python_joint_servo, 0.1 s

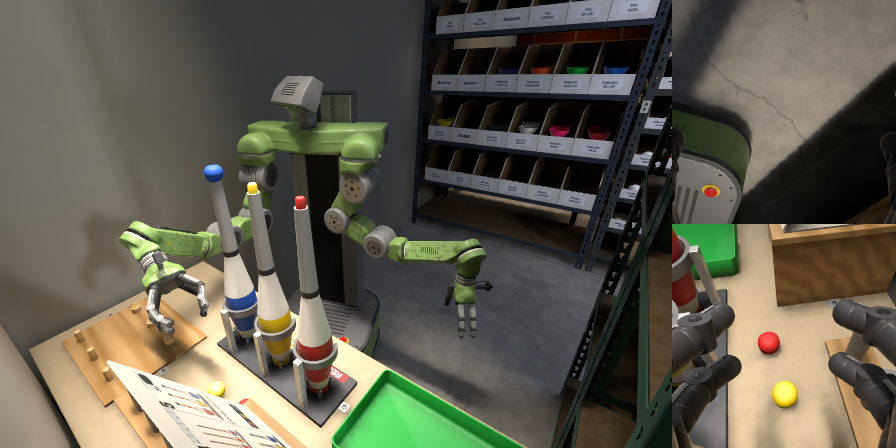R joints 5 23 61 41 89 -107 74, 693 -45 830, 42 79 -45, 88 -47 -1, 57, tips 19 -36 147, 18 37 147, -18 37 147, -18 -37 146. L joints 74 -30 87 49 130 135 -105, 187 561 532, 0 0 -100, 94 33 0, 126, tips 18 74 147, 18 -74 147, -18 -74 147, -18 74 147. Torso joints 355. Base. Camera 1125 483 1341, -84 -31 -45, -32 95 -5
right.servo_j([0.090, 0.394, 1.063, 0.708, 1.560, -1.859, 1.299])
right.gripper.move(0.057)
right.move_thumb(0.019, -0.036, 0.147)
right.move_index(0.018, 0.037, 0.147)
right.move_middle(-0.018, 0.037, 0.147)
right.move_ring(-0.018, -0.037, 0.146)
left.servo_j([1.290, -0.529, 1.523, 0.856, 2.272, 2.350, -1.830])
left.gripper.move(0.126)
left.move_thumb(0.018, 0.074, 0.147)
left.move_index(0.018, -0.074, 0.147)
left.move_middle(-0.018, -0.074, 0.147)
left.move_ring(-0.018, 0.074, 0.147)
torso.move(0.355)
base.move(0.000, 0.000, 0.000)

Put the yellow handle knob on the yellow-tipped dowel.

right.servo_j([0.062, 0.294, 1.026, 0.773, 1.457, -1.727, 1.219])
right.gripper.move(0.058)
right.move_thumb(0.019, -0.037, 0.147)
